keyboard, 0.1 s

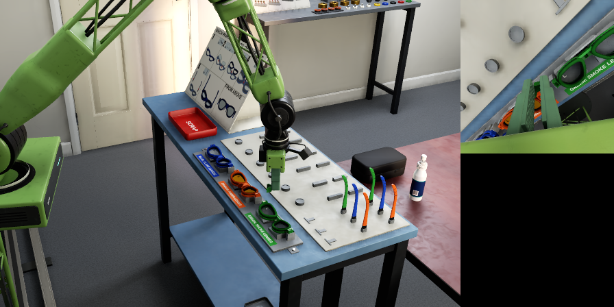R 131 792 1228, 4 100 3, -11 3 -99, 11. Base. Camera 1705, 0 49 87, 100 -1 0

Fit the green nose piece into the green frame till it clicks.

> r1 s15 q4 x4
